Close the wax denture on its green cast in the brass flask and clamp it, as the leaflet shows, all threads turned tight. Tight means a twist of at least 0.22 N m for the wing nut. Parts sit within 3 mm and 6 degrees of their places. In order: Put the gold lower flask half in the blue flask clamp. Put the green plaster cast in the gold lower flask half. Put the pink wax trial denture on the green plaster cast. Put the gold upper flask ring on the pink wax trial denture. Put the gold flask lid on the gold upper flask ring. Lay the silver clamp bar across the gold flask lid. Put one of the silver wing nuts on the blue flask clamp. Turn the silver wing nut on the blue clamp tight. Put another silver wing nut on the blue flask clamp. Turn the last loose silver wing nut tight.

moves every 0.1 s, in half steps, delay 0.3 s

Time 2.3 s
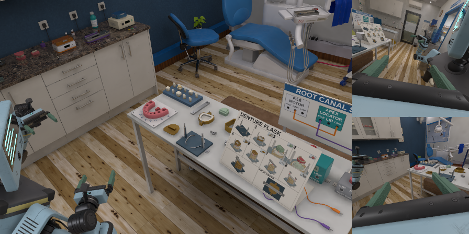C537 R405705439502506600599487499110e423776377 L319705521576507435436495424110e243769543

hold
R500496500 L500496500
R499484499e497486494 L499484499e492480500
R500470497e495472493 L499470499e486462498
R498458496e495460490 L497458497501500499500e487452496
R499452499500500500500e498452487 L499450499e491446498
R500448500e500448489 L500448500e493444499
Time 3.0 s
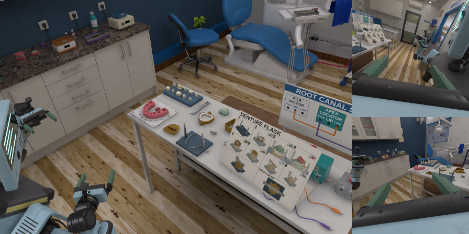C537 R405703439502506600599487499110e423775376 L319702521576507436436495424110e243767543

R500450500e500452492 L500452500e494446497
R500454500e498454493 L500454500e496450496
R500458500e497460494 L501456501e496452496
R500456500e497458494 L501456501e496452496
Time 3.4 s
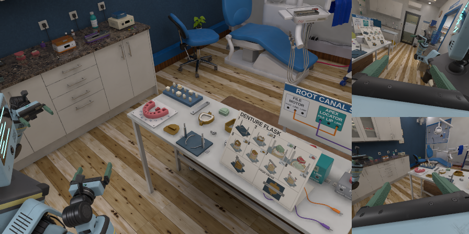C537 R405692439502506600599487499110e422764374 L318691521576507435435496424110e241755542

R500454500e497456494 L500454500e496450496
R500454500501500499500e497456494 L500454500e496450496
R501456501e498458496 L500456500e493452496
R501462501500500500500e497462497 L501464501e493458496
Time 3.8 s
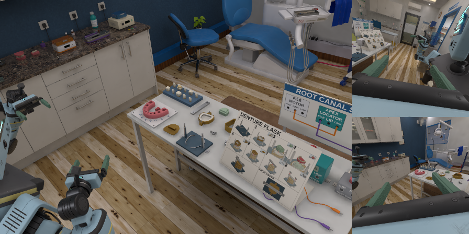C537 R405682439502506600599487499110e422754372 L318681521576507435435496424110e240744541

R500470503e496470499 L501472501e493464493
R500484503499500501500e493482502 L500484503e491476492
L500496503499500501500
hold
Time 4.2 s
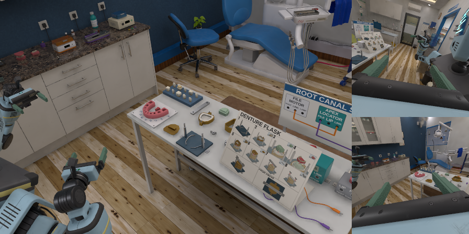C537 R405673439502506600599486499110e421745371 L319672521576507435436496424110e239734540

hold
hold
R500498500 L500498500
B501500499
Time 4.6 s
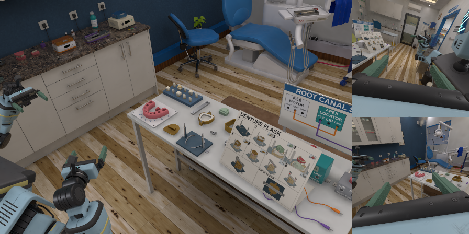C537 R405672439502506600599487499110e420743372 L319672521576507435436495424110e237731539

B504502495
B509506488
B515509481
B520512474
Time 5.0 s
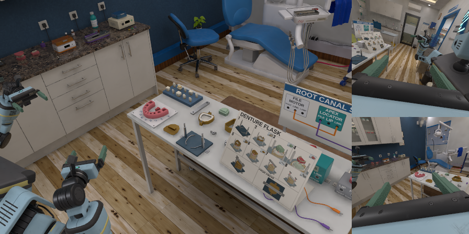C537 R405672439502506600599487499110e421743371 L319671521576507435435495424110e238731540

B525515468
B530518461
B535520455
B540522449
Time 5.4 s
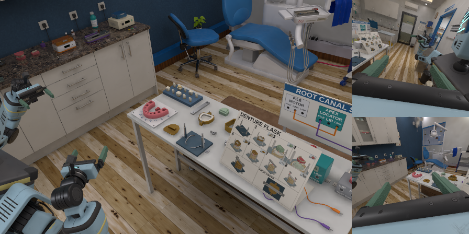C537 R406672439509506599599487492110e418743371 L326671527572507430431495428110e244731549

B544524444
B548526439
B552528435
B555530431
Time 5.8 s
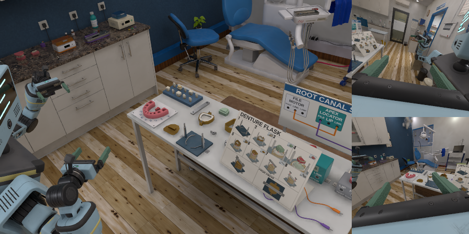C537 R410672440523506597597487478110e412743371 L343671538561507421421495439110e264731570

B558531427
B560532424
B561533422
B563533420
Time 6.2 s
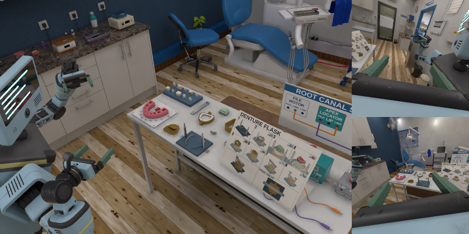C537 R414672440542506591590487459110e403743372 L369671550543507410410495456110e297731596

B564533419
B565534419
B564534419
B563533420
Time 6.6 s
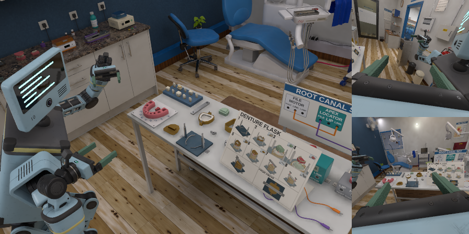C537 R420671439562506578578487439110e393743375 L402671557521507402402495479110e342731619

B563533421
B561532423
B559531425
B556530429
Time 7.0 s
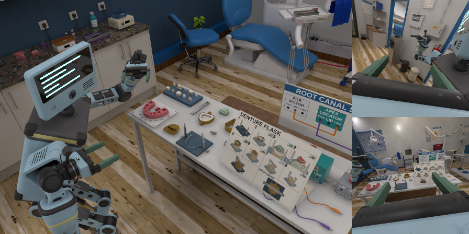C537 R425672437580506560560487421110e383743381 L436671555496507400400495504110e394731630

B553529433
B549527437
L499500499 B546525441
B542524447
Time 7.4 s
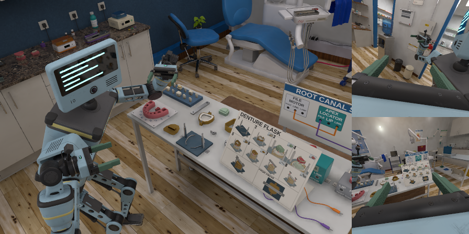C537 R430672433591506541541487410110e376743389 L467671546474507404403495526110e443731628

B537522452
B532519458
B528516464
B523513471
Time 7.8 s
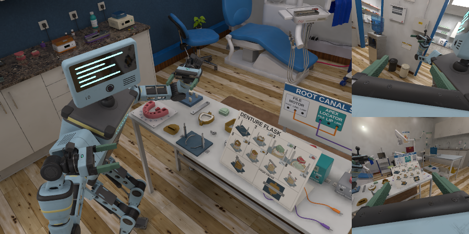C537 R433672430597506525525487404110e372743396 L489672535458507410409495542110e481731619

B517510478
B511507485
B506504491
hold
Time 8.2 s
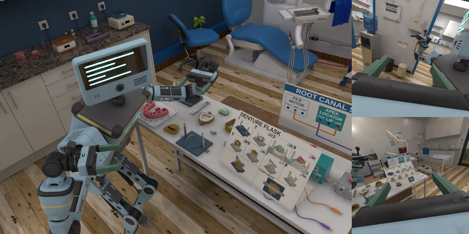C537 R434672428599506514515487402110e370743401 L501672526449507414414495551110e503731610

hold
hold
hold
hold
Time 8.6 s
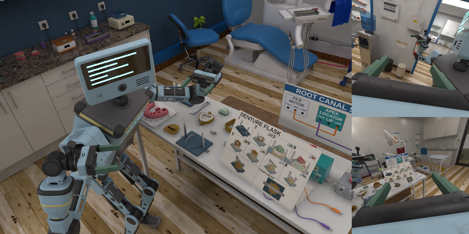C537 R434672427599506512513487402110e369743402 L503671524447507416415495553110e509731607

hold
hold
L505520518511496497500
L509542538522490496500
L511552551529488494500
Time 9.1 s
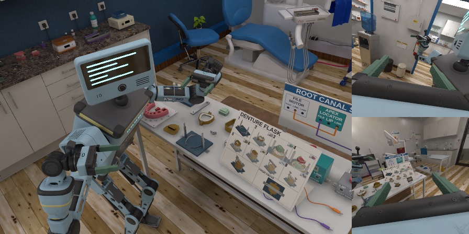C537 R434672427599506512513487402110e369743402 L503671524447507416415495553110e509731607

L512556555532488494500
L514558556534488493500
L514560556535486494500
L512560558535486494500
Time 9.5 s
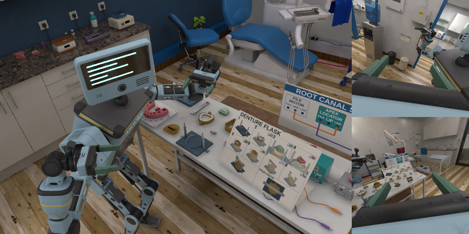C537 R434672427599506512513487402110e369743402 L504679531452520414412490547110e507730616

L512558558532488494500
L512558558532488494500
L514558559534486493500
L512558560534486493500
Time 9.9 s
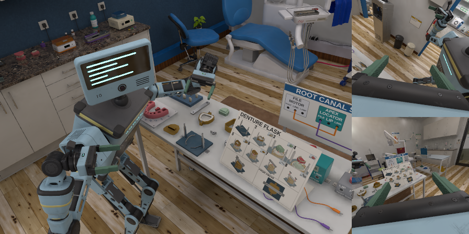C537 R434672427599506512513487402110e369743402 L507692543463544418407484534110e503727630

L512558560535488494500
L512558560535488494500
L514556559534486493500
L512556560534486493500
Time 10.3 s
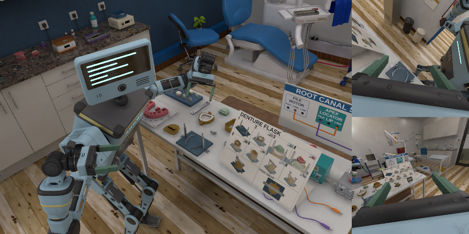C537 R434672427599506512513487402110e369743402 L510705556473564428404482520110e498725641

L511556562535488494500
L511556562535488494500
L512554560534486493500e470482535
L513554563534486493500e469476534
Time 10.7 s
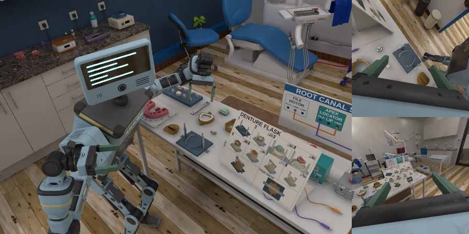C537 R434672427599506512513487402110e369743402 L513717569483582445402483505110e492722649

L513554563532486494500e473484527
L513558563534486496500e477492522
L511562562535488494500e478496518
L511566559532488494500
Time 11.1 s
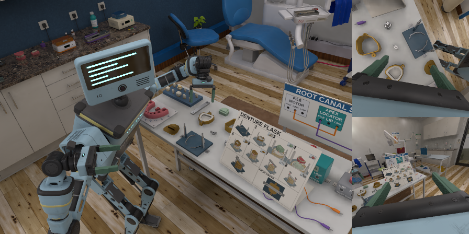C537 R434672427599506512513487402110e369743402 L515729583492594466401488492110e486719656

L508572553529488494500
L506568538520492496500
L504552520511496497500
L502532507
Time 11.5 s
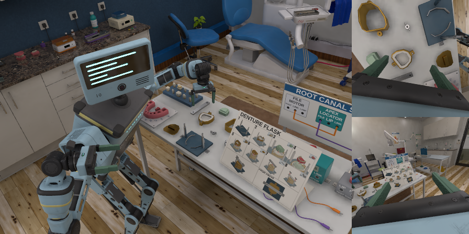C537 R434671427599506512513487402110e369743402 L518743596498599490402496480110e480717661

L500516500
hold
hold
hold
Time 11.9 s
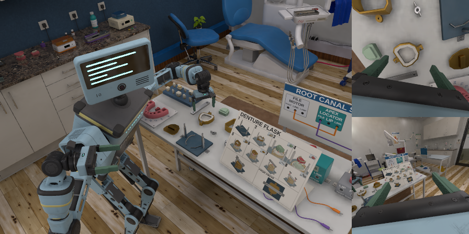C537 R434672427599506512513487402110e369743402 L519754601500600500403500476110e477718663

L507524501
L514548505
L514560508
L513560507
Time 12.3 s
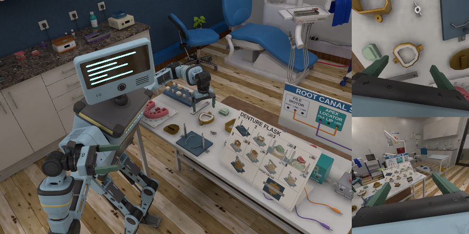C537 R434672427599506512513487402110e369743402 L519755601500600500403500476110e477718663

L510556504
L504552501
L501542501
L500530500
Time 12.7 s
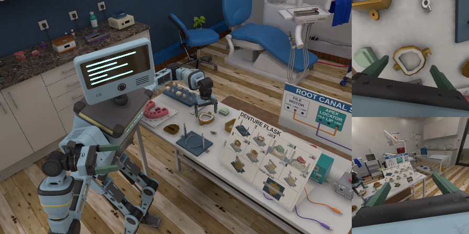C537 R434672427599506512513487402110e369743402 L522768602500600500403500476110e476720663

L500516500
hold
hold
hold
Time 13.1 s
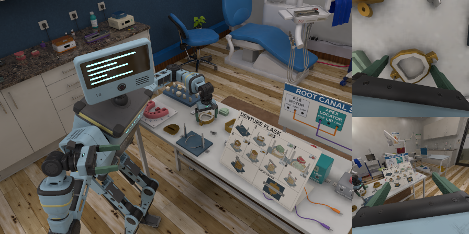C537 R434672427599506512513487402110e369743402 L522776602500600500403500476110e476722663

L500500500500500500460
L500500500500500500460
L500500500500500500460
L500500500500500500460
L500500500500500500490
L500500500500500500490
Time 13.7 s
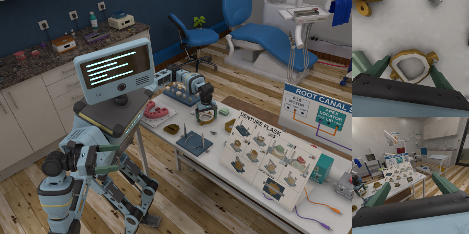C537 R434672427599506512513487402110e369743402 L522777603500600500403500476099e476722663

L500500500500500500490
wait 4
L500466500
L501430499
L501404499499500499500
L499394499
L498392496
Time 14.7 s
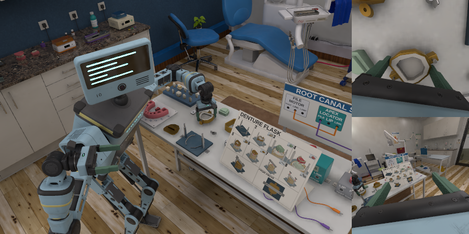C537 R434672427599506512513487402110e369743402 L523772603500600500403500476099e476722663

L495400487
L486420462500504500500e540490471
L476442435500508500500e548486463
L469466415500510500500e553482451
